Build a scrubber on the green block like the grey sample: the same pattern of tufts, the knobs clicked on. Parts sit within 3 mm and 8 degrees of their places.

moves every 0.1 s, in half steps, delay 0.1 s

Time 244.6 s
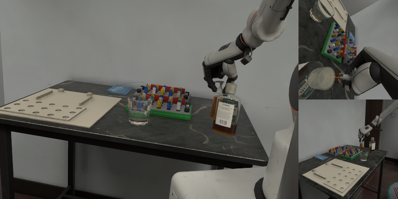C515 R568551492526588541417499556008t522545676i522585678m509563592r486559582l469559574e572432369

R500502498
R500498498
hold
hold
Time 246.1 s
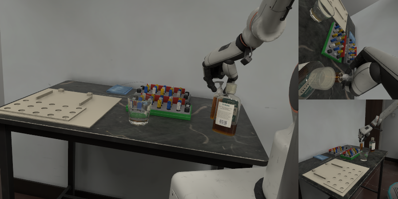C515 R568551492526588540417499556013t522541677i522588678m509563592r486559582l469559574e572432369

Rt500484500i500517500m500500506r500498508l500499505
Rt500482500i500517500r500499507l500500505
Rt500489500i500512500m499500503r500499506l500499503
Rm499499507l501500502
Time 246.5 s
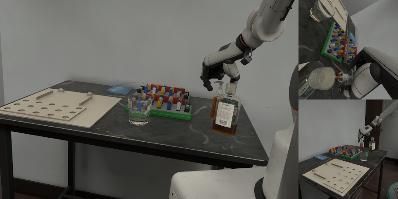C515 R568551492526588540417499556038t521525677i521607679m509563598r486557589l469558579e572432369

Rr500500503l501500502
Rl501500502
Rl500499502
hold
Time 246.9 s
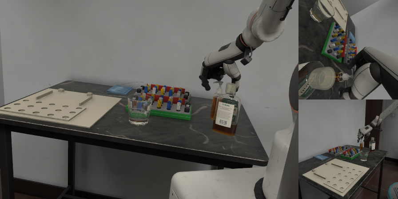C515 R568551492526588540417499556046t522520677i522613678m508562605r486557593l469557583e572432369

R500490498l501499501
R500472498l501499501
R500450500
R500428500
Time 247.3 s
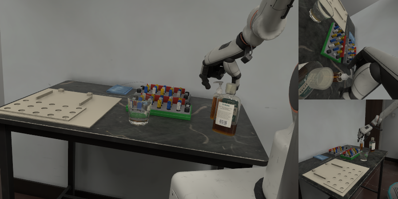C515 R568549492526588541417499556046t521520677i522613678m508562605r486557594l470556584e571431367

R504416503495500503500
R511410506484500510500
R525416509478500515500
R544428514474500517500
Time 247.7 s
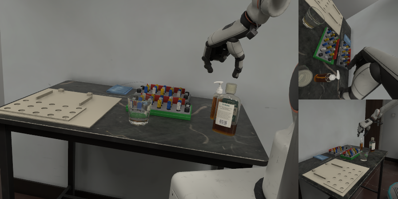C515 R570530492522591535417499555046t521520677i522613678m508562605r486557594l470556584e572430362

R554442516474500515500
R551460513478500511500
R537476509485500508500
R522488505493500505500
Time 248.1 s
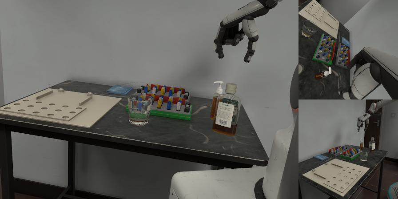C515 R578520494514597521417500556046t521520677i522613678m508562605r486557594l470556584e576432369

R506496501498500502500
hold
hold
hold
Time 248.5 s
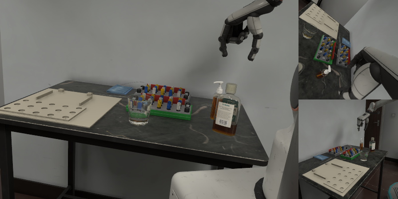C515 R581519495511598517417500555046t521520677i522613678m508562605r486557594l470556584e577434372

hold
hold
R502498498
hold
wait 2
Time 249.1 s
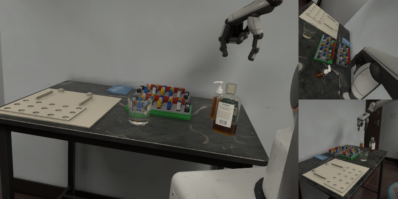C515 R581519495511598517417500556046t521520677i522613678m508562605r486557594l470556584e577434372

hold
hold
hold
hold
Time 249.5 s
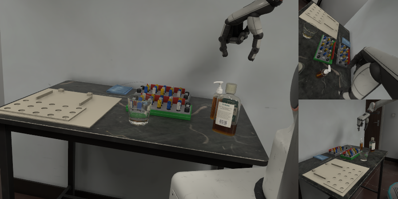C515 R581519495511598517417500556046t521520677i522613678m508562605r486557594l470556584e577434372

hold
hold
hold
hold
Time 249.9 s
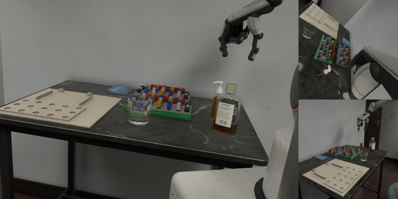C515 R581519495511598517417500556046t521520677i522613678m508562605r486557594l470556584e577434372

done
